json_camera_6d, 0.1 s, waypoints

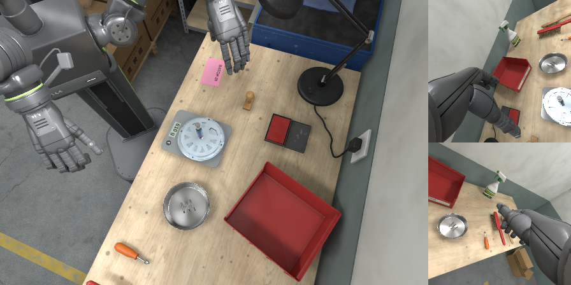R -266 8 506, 5 35 94, 40 85 -34, 0, tips 52 82 67, 19 69 89, 4 73 94, -11 71 91, -27 62 80. L 19 -199 557, 5 35 94, -41 -85 34, 81, tips 13 10 103, 18 -89 104, 3 -90 105, -11 -90 102, -24 -88 86. Camera 845, -5 -35 -94
{"right": {"position": [-0.266, 0.008, 0.506], "rotation": [0.913, -0.395, 0.101, 0.405, 0.850, -0.337], "gripper": 0.000, "thumb": [0.052, 0.082, 0.067], "index": [0.019, 0.069, 0.089], "middle": [0.004, 0.073, 0.094], "ring": [-0.011, 0.071, 0.091], "little": [-0.027, 0.062, 0.080]}, "left": {"position": [0.019, -0.199, 0.557], "rotation": [-0.913, 0.396, -0.100, -0.406, -0.849, 0.338], "gripper": 0.081, "thumb": [0.013, 0.010, 0.103], "index": [0.018, -0.089, 0.104], "middle": [0.003, -0.090, 0.105], "ring": [-0.011, -0.090, 0.102], "little": [-0.024, -0.088, 0.086]}}

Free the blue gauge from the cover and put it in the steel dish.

{"right": {"position": [-0.266, 0.009, 0.506], "rotation": [0.913, -0.395, 0.100, 0.405, 0.850, -0.338], "gripper": 0.000, "thumb": [0.054, 0.081, 0.067], "index": [0.019, 0.065, 0.086], "middle": [0.004, 0.067, 0.091], "ring": [-0.011, 0.062, 0.086], "little": [-0.026, 0.055, 0.074]}, "left": {"position": [0.019, -0.199, 0.558], "rotation": [-0.913, 0.396, -0.099, -0.405, -0.849, 0.339], "gripper": 0.081, "thumb": [0.013, 0.007, 0.104], "index": [0.018, -0.086, 0.105], "middle": [0.003, -0.086, 0.105], "ring": [-0.011, -0.087, 0.102], "little": [-0.024, -0.086, 0.087]}}
